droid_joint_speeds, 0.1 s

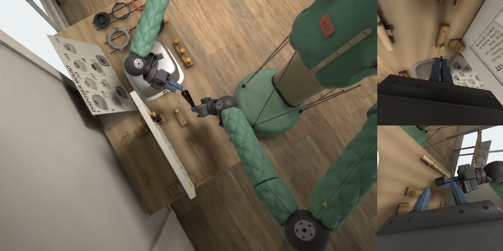R joints 49 52 -62 100 121 -86 -4, 652 -207 199, -51 65 -57, -42 39 82, 50. L joints 88 24 -120 121 28 -51 30, 622 -99 140, 44 -43 -79, 88 2 48, 4. Torso joints 782. Base. Camera 769 112 1261, -7 -14 -99, -86 51 -1

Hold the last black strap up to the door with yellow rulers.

[-0.08, 0.00, -0.04, 0.11, -0.08, 0.15, 0.15, 0.54, 0.00, 0.00, 0.00, 0.00, 0.00, 0.00, 0.00, 1.00, 0.000, 0.000, 0.000, 0.00]
